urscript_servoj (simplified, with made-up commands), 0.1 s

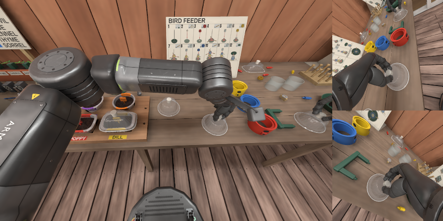R joints 119 101 -92 87 95 -69 -15, 407 -630 54, 0 0 -100, 100 0 0, 17, tips 15 31 125, 24 62 125, 6 63 126, -10 40 66, -21 39 59. L joints 112 -3 -90 92 77 -60 43, 414 -221 55, 0 0 -100, -50 87 0, 14, tips 15 -32 125, 24 -62 126, 6 -62 126, -10 -41 66, -21 -39 60. Torso joints 162. Base. Camera 174 -8 395, 63 -3 -77, -4 -100 1
right: servoj([2.0714, 1.7676, -1.6090, 1.5203, 1.6602, -1.2020, -0.2684])
right: rq_move(211)
right: set_thumb([0.015, 0.031, 0.125])
right: set_index([0.024, 0.062, 0.125])
right: set_middle([0.006, 0.063, 0.126])
right: set_ring([-0.010, 0.040, 0.066])
right: set_little([-0.021, 0.039, 0.059])
left: servoj([1.9597, -0.0611, -1.5711, 1.6129, 1.3449, -1.0392, 0.7420])
left: rq_move(217)
left: set_thumb([0.015, -0.032, 0.125])
left: set_index([0.024, -0.062, 0.126])
left: set_middle([0.006, -0.062, 0.126])
left: set_ring([-0.010, -0.041, 0.066])
left: set_little([-0.021, -0.039, 0.060])
set_torso([0.162])
set_base([0.000, 0.000, 0.0000])

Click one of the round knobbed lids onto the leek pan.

right: servoj([2.0709, 1.7685, -1.6107, 1.5209, 1.6606, -1.1991, -0.2691])
right: rq_move(255)
right: set_thumb([0.015, 0.037, 0.125])
right: set_index([0.024, 0.058, 0.126])
right: set_middle([0.006, 0.064, 0.126])
right: set_ring([-0.010, 0.040, 0.065])
left: servoj([1.9591, -0.0611, -1.5723, 1.6136, 1.3433, -1.0385, 0.7428])
left: rq_move(224)
left: set_thumb([0.015, -0.033, 0.124])
left: set_index([0.024, -0.060, 0.125])
left: set_middle([0.006, -0.061, 0.125])
set_base([0.000, 0.000, 0.0002])
